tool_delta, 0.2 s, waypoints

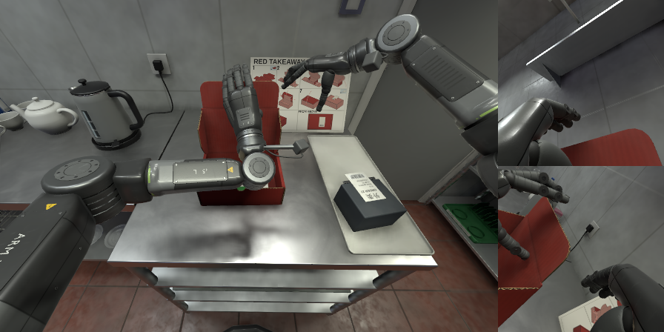R 153 227 521, -29 94 20, -79 -35 50, 96, tips 15 -12 123, 21 106 124, 4 106 125, -13 107 122, -28 104 102. L 3 202 480, 1 10 99, 29 95 -10, 96, tips 15 12 123, 21 -106 124, 4 -106 126, -12 -106 121, -28 -104 102. Base. Head -3 36. Camera 1281, 0 70 72, 100 -1 0

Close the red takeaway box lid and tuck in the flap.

R474524516498497500500t500500500i500500500m500500500r500500500l500500500 L500495524499500500500t500500500i500500500m500500500r500500500l500499499 B500500499 E497504
